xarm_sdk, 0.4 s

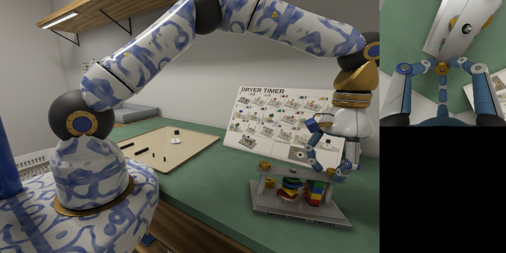R 387 -435 108, 0 -1 -100, 94 34 0, 35, tips 0 -26 146, 22 13 146, -22 13 146. Base. Camera -96 -367 320, 79 55 -29, 57 -82 0
arm.set_servo_cartesian([386.8, -435.4, 108.1, -179.9, 0.5, 109.8])
arm.set_gripper_position(211)
arm.move_thumb(0.0, -25.6, 146.1)
arm.move_index(22.1, 12.8, 146.4)
arm.move_middle(-22.1, 13.1, 146.2)
base.move(0.0, 0.0, 0.0)

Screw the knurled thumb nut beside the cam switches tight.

arm.set_servo_cartesian([386.0, -438.2, 107.8, -179.6, 0.2, 162.9])
arm.set_gripper_position(195)
arm.move_thumb(0.0, -23.6, 146.1)
arm.move_index(20.1, 11.9, 146.4)
arm.move_middle(-20.1, 12.1, 146.2)
base.move(-0.1, -0.1, 0.0)
